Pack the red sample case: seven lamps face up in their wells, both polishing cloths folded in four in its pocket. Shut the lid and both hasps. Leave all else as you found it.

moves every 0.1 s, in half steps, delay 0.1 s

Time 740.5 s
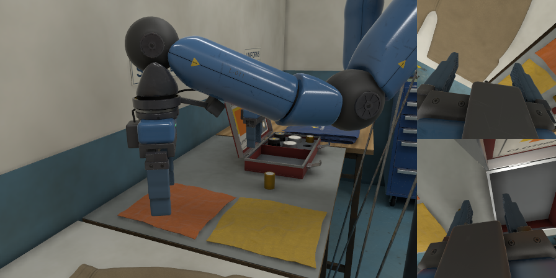C517 R535589522499600501545499589055e609543493 L480561369500600500494500600094e556525380

R418502453501500509500
R413502461503500510500
R411502468504500512500
R410504473504500512500
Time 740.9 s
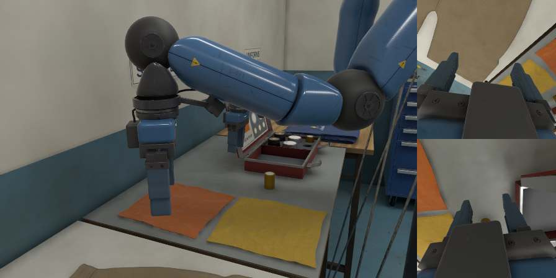C517 R516590513492600505545500589055e599543496 L480561369500600500494500600094e556525380

R408502477504500512500
R408502484505500511500
R408504492504498509500
R408506499503498510500
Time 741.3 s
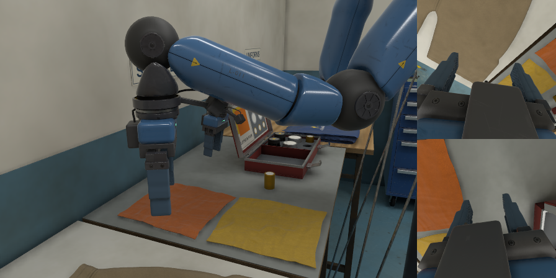C517 R496591510485598508545500589055e584541497 L480561369500600500494500600094e556525380

R406508503504500512500
R407508507504500509500
R408508509504500509500
R409512511504500509500
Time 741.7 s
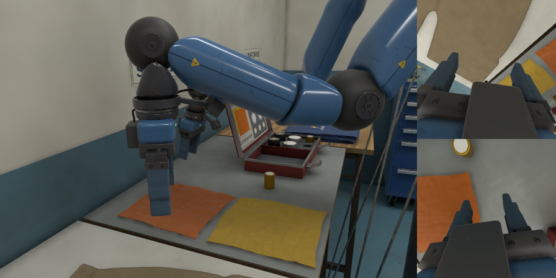C517 R475593511478597511545500589055e568536498 L480561369500600500494500600094e556525380

R413516513503500508500
R422516514502500506500
R434516515502500506500
R455514512
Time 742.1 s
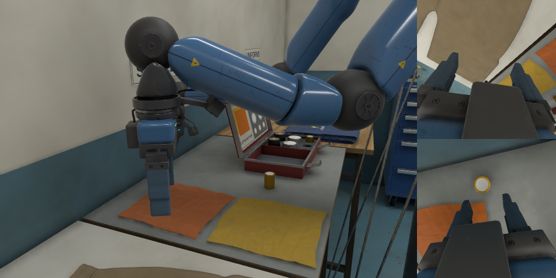C517 R458597514474596513545500589055e552527499 L480561369500600500494500600094e556525380

R473508510
R489502505
hold
hold
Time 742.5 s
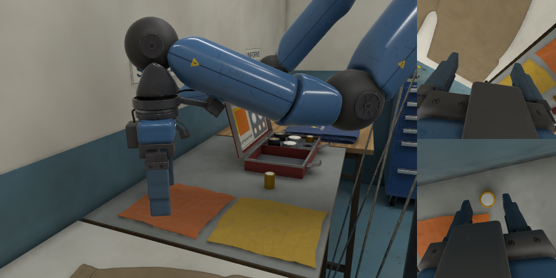C517 R454598515473595513545500589055e548524500 L480561369500600500494500600094e556525380

hold
R500506500
R500514500
R500522500
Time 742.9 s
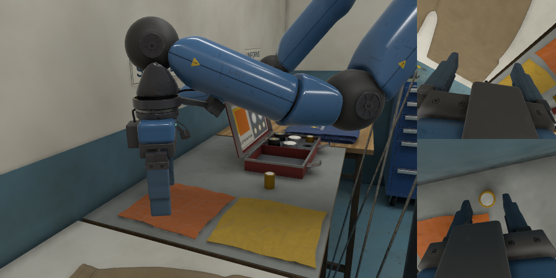C517 R454599515473595513545500589055e547523500 L480561369500600500494500600094e556525380

R501528502
R501528502
R498526501
R500520500
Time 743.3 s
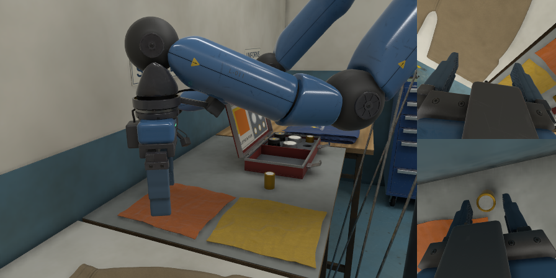C517 R454605515473595513545500589055e544521501 L480561369500600500494500600094e556525380

R502512499
hold
hold
R500498500503500500473
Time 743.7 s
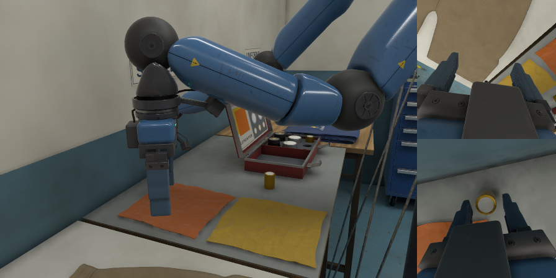C517 R454607515473595513545500589055e544520501 L480561369500600500494500600094e556525380

hold
R500500500500500500500
hold
hold
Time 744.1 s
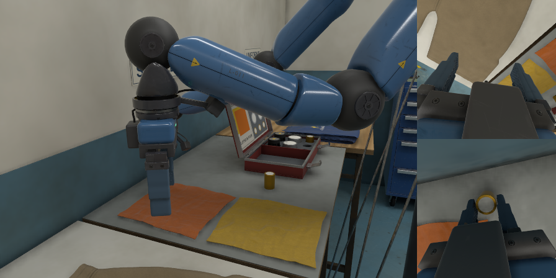C517 R454607515473595514545500589033e544520500 L480561369500600500494500600094e556525380

hold
hold
R500498500500500500493
R500498500500500500504
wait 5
R504484499
R509466499
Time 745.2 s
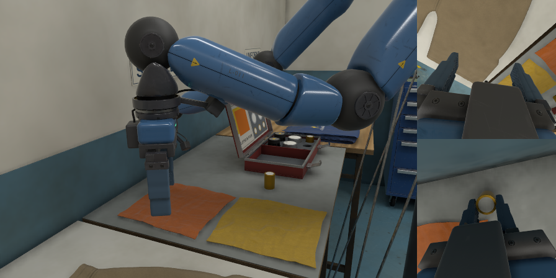C517 R454606515473595514545500589033e545521500 L480561369500600500494500600094e556525380

R524450493499502498500
R545442488
R570450487498500497500
R590464488497500495500
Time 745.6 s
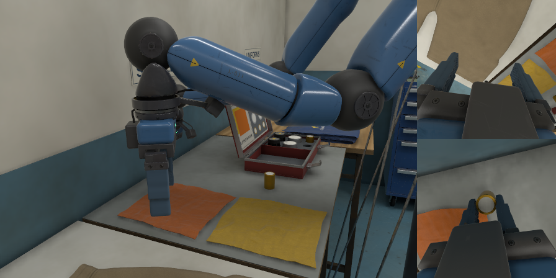C517 R464595513474596513545500589033e558531499 L480561369500600500494500600094e556525380

R598478489497500492500
R601488490496500491500
R601492490496500491500
R600494493495500489500
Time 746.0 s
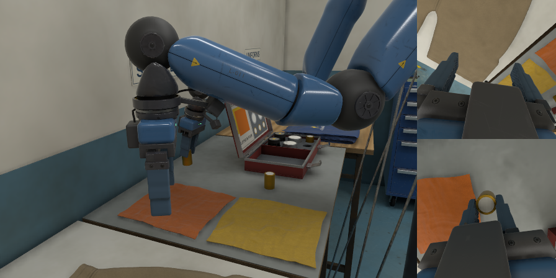C517 R485591510479597510545500589033e577539497 L480561369500600500494500600094e556525380

R603496496495500489500
R603498500495500489500
R603498507495500486500
R600496517495500486500
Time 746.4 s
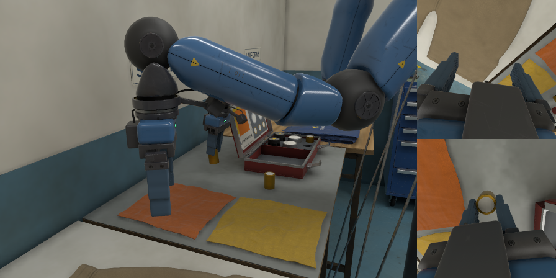C517 R508590510487599506545500589033e594542496 L480561369500600500494500600094e556525380

R597496526494500487500
R595498533494500487500
R592498543496500488500
R588496551497500490500
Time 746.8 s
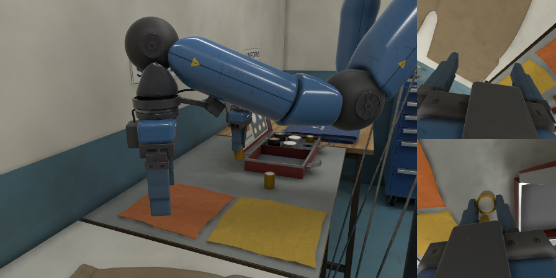C517 R529589517496600502545500589033e607543494 L480561369500600500494500600094e556525380

R577496560497500492500
R568498572497500492500
R558500581498500494500
R548498588499500496500
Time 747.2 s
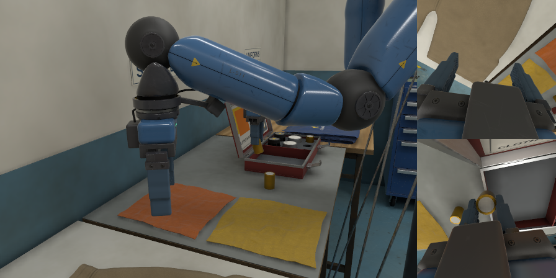C517 R544588532500600499545501589033e610543491 L480561369500600500494500600094e556525380

R545498591501500494500
R547498590
R551498586
R558498581501502502500
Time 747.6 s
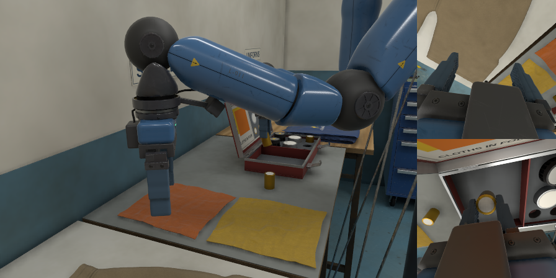C517 R555588551502600498545501589033e606543493 L480561369500600500494500600094e556525380

R563496578503502505500
R564496577506502508500
R566498576507502510500
R570500571508502511500
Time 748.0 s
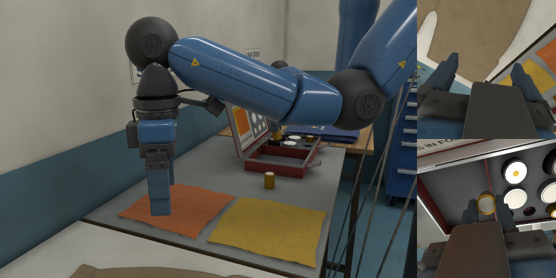C517 R569587567496600501546501589033e604543495 L480561369500600500494500600094e556525380

R577502553510500515500
R586504535512500516500
R593508517510500517500
R592514506510500517500
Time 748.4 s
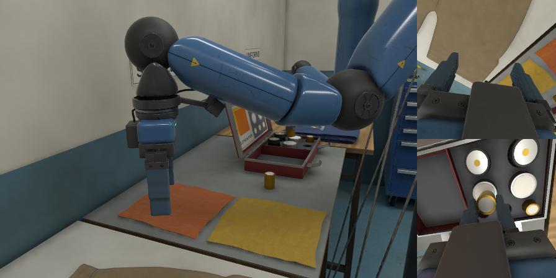C517 R587588575483598508546501589033e604543491 L480561369500600500494500600094e556525380

R577522502510502515500
R560530502508502511500
R538532502506500508500
R518526502
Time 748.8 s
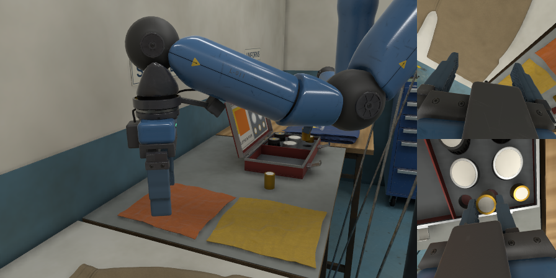C517 R601594575474595514547500588033e602543488 L480561369500600500494500600094e556525380

R506514501
hold
hold
hold
R500500500
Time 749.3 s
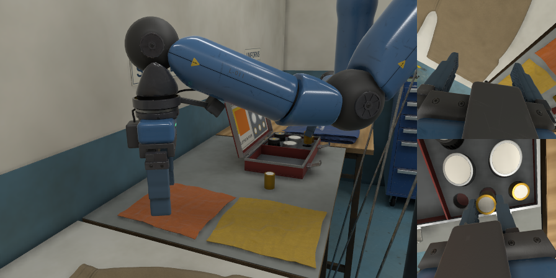C517 R601596575474595514547500588033e602543488 L480561369500600500494500600094e556525380

R500502503
R500506503
R500508503
R500508503
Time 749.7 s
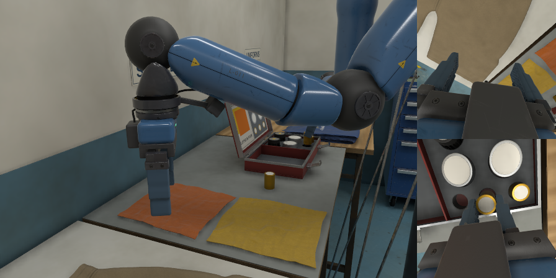C517 R601597575474595514547500588033e602543488 L480561369500600500494500600094e556525380

R498508501501498502500
R500510500
R502510499
R500510500
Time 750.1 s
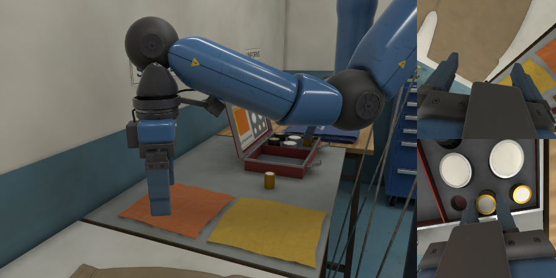C517 R601599575473595514546500589033e602543489 L480561369500600500494500600094e556525380

R500510500
R500510500
R500510500
R500510500
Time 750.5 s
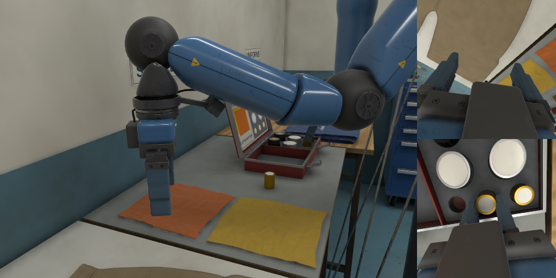C517 R601602575473595514546500589033e602543489 L480561369500600500494500600094e556525380

R502510499
R502510499
R500510500
R500508500
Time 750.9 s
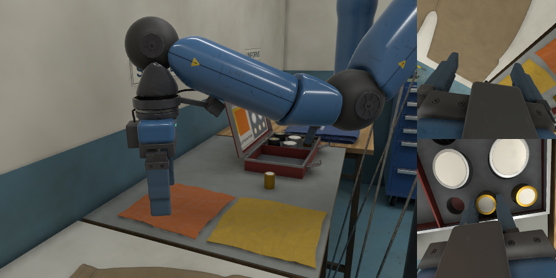C517 R601604575473595514546500589033e602543489 L480561369500600500494500600094e556525380

R501504502
R500502500
R500500500
hold
hold
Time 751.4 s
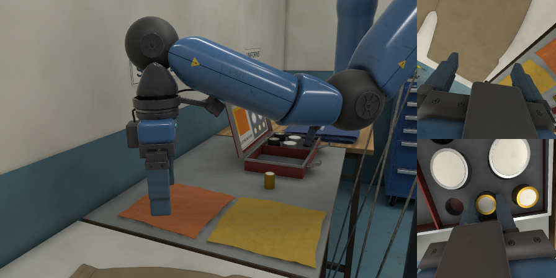C517 R601605575473595514546500589033e602543489 L480561369500600500494500600094e556525380

R500500500498500501510
R500500500498500501506
hold
hold
hold
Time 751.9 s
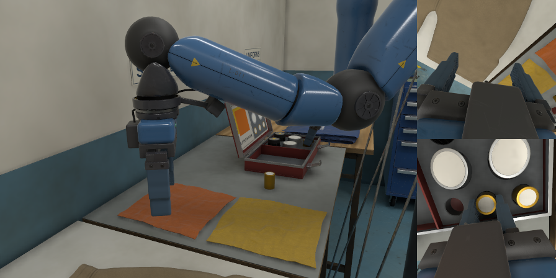C517 R601605575472595514546501589039e602543489 L480561369500600500494500600094e556525380

hold
R502496499
R502488499
R500480500
